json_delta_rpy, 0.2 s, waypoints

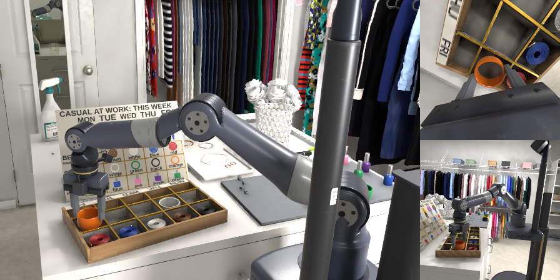R 478 504 979, 0 -1 -100, -59 -81 0, 65. Base. Camera -624 626 1592, 86 -37 -34, -39 -92 3

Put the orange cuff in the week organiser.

{"arm": {"position": {"x": 0.1, "y": 0.4, "z": -17.0}, "rotation": {"roll": 0.1, "pitch": -0.1, "yaw": 0.0}, "grip": 0.50}, "base": {"forward": 0.0, "left": -0.1, "turn_left": 0.0}}
